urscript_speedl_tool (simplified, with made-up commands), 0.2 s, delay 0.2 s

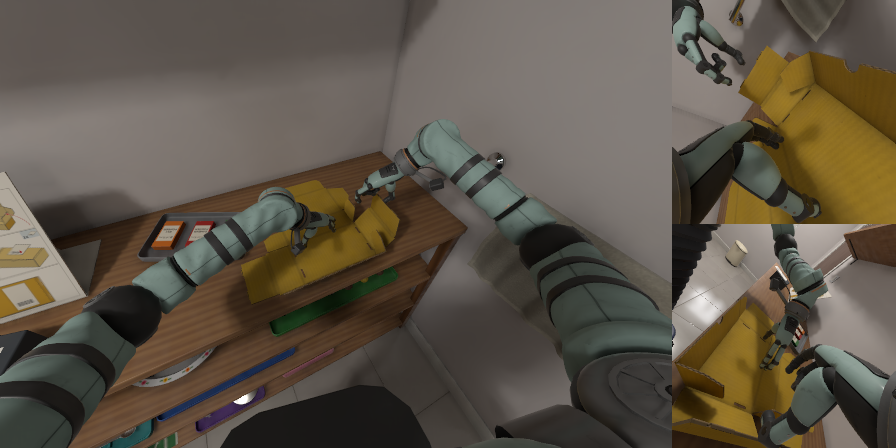R 102 421 465, -10 99 10, -99 -9 -12, 37, tips 13 6 96, 13 76 98, 6 36 62. L -40 517 424, -7 99 14, -81 3 -59, 81, tips 16 6 103, 18 -89 104, 4 -89 106. Base. Head -13 43. Camera 1420, 1 74 67, 100 -2 0

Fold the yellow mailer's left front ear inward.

right: speedl(in_tool([0.003, 0.100, 0.021, -0.02, -0.23, -0.27]), a=5)
right: rq_move(67)
right: set_thumb([-0.007, -0.002, 0.001])
right: set_index([0.000, 0.000, 0.000])
right: set_middle([0.000, 0.000, 0.000])
left: speedl(in_tool([0.033, 0.157, -0.110, 0.40, 0.07, -0.93]), a=5)
left: rq_move(0)
left: set_thumb([-0.004, 0.008, -0.003])
left: set_index([0.000, 0.000, 0.000])
left: set_middle([0.000, 0.000, 0.000])
set_base([0.000, 0.000, 0.00])
set_head([0.00, 0.00])
